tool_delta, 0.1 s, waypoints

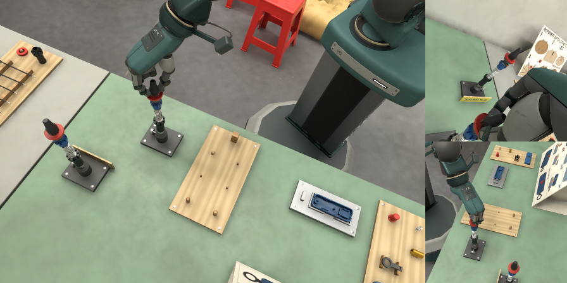R -81 497 373, 0 100 0, -92 0 -40, 6, tips 15 33 124, 16 62 125, 6 45 63. Camera 718, 6 89 46, 100 -7 0

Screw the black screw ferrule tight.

R500500500500500500504t500495500i501505500m500500503
